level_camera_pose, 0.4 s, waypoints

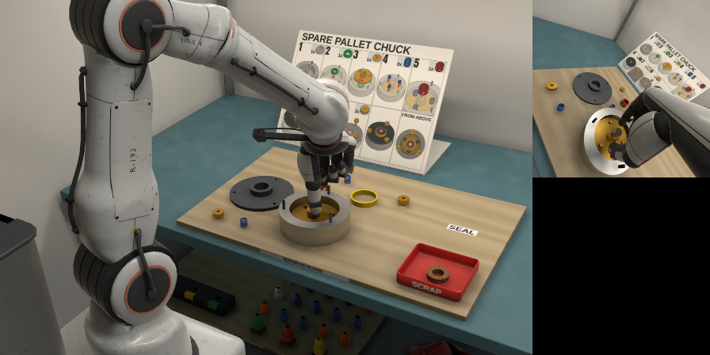R 62 696 1147, 0 100 0, 10 0 99, 24, tips 21 35 177, 21 100 178, 9 62 105, -14 57 93, -31 55 84. Base. Camera 776, -3 49 87, 100 6 0
R515674537500600500510500599024t500500500i500500500m500500500r500500500l500500500 B500500500

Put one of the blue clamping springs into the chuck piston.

R518665542500600500510500599019t500502500i500498500m500500501r500500501l501500500
